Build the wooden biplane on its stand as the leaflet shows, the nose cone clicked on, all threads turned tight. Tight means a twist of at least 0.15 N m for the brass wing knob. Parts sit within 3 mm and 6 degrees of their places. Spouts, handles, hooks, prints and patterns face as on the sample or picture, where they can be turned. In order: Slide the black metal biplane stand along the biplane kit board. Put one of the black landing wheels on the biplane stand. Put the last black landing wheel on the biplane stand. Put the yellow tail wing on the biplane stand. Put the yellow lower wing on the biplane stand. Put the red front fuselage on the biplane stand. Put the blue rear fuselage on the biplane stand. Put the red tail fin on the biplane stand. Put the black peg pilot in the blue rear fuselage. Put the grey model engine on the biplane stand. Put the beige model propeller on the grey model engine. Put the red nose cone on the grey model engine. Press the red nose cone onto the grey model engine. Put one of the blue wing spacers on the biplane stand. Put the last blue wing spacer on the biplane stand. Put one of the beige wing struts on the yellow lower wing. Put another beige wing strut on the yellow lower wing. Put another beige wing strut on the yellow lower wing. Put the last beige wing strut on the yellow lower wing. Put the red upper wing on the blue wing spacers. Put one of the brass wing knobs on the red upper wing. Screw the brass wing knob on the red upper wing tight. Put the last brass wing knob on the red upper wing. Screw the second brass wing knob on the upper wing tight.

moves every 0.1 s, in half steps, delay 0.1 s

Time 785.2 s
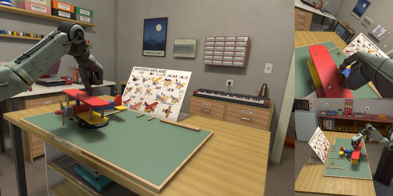C513 R440543452501600501532499595000t504543648i537569650m509554585r486549574e391532364

Ri495493498
Rt509505500i495493498
Rt509505499i494493497
Rt511505498i494493497
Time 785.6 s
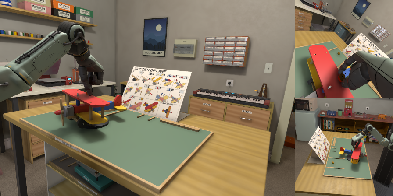C513 R440543452501600501532499595001t507542649i534570650m509554585r486549575e391532364

Rt511506498i493493497
Rt511507498i493492497
Rt510508498i494492497
Rt509509497i496491497
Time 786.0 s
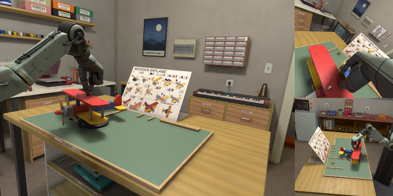C513 R440543452501600501532499595007t514537649i525574650m509554585r486549574e391532364

Rt504499500i497500500
Rt503497500i499503500
Rt502495500i500505500
Rt499496500i502503500
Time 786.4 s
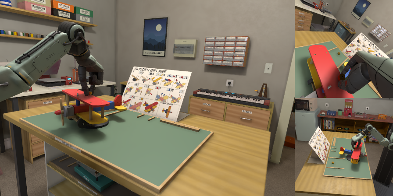C513 R440543452501600500532499595011t518535649i521576651m509554585r486549575e391532364

Rt493499500i508501500
Rt486504500i513496500
Rt485508500i514492500
Rt490508499i509492499
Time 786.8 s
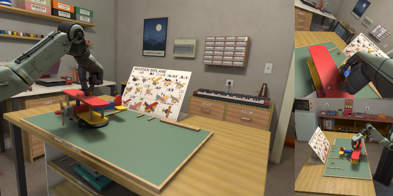C513 R440543452501600500532499595012t509534649i532576651m509554585r486549575e391532364

Rt499509499i501492498
Rt506510499i495490498
Rt509510499i494490498
Rt508505500i495493498
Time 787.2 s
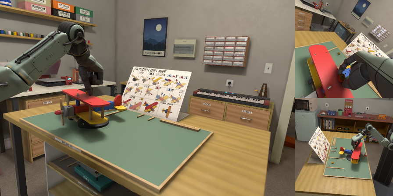C513 R440543452501600501532499595000t505544648i536568650m509554585r486549575e391532364

Rt508504500
Rt509504499i495494497
Rt510504499i494494497
Rt511505498i493494497
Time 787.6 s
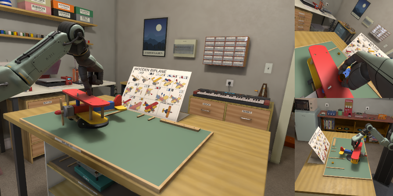C513 R440543453501600501532499595000t507542649i534569650m509554585r486549575e391532364

Rt512506498i494494497
Rt511507498i494493497
Rt511508497i495492497
hold
